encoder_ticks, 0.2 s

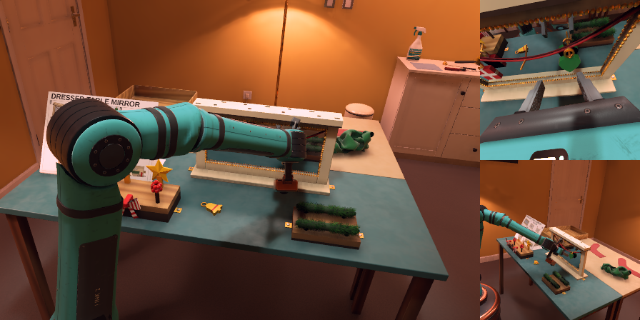R joints 36 5 108 65 37 91, 751 -352 169, 83 7 -55, 12 -99 7, 63. Base. Camera -316 -377 739, 85 14 -50, 19 -98 5
2458,2108,3275,2784,2468,3081,63,0,0,2048

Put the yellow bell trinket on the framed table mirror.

2437,2091,3277,2630,2503,3135,63,0,0,2048
